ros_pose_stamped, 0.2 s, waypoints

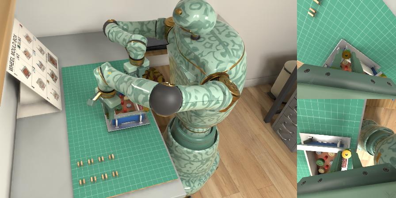R 346 -78 92, 0 0 -100, -95 -32 0, 25. L 507 90 93, 0 0 -100, 40 -92 0, 25. Base. Camera 598 776 867, -25 -67 -70, -95 29 6
right_pose: {position: {x: 0.3462, y: -0.0784, z: 0.0923}, orientation: {x: -0.811, y: 0.585, z: 0.001, w: 0.001}}
right_gripper: {position: 0.0252}
left_pose: {position: {x: 0.5071, y: 0.0901, z: 0.0928}, orientation: {x: -0.979, y: -0.205, z: -0.001, w: 0.002}}
left_gripper: {position: 0.0252}
base: {forward: 0.0000, left: 0.0000, turn_left: 0.000}

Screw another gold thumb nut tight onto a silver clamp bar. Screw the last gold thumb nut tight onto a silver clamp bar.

right_pose: {position: {x: 0.3462, y: -0.0792, z: 0.0908}, orientation: {x: -0.626, y: 0.780, z: -0.001, w: 0.001}}
right_gripper: {position: 0.0004}
left_pose: {position: {x: 0.5072, y: 0.0893, z: 0.0912}, orientation: {x: -0.998, y: 0.063, z: 0.001, w: -0.002}}
left_gripper: {position: 0.0153}
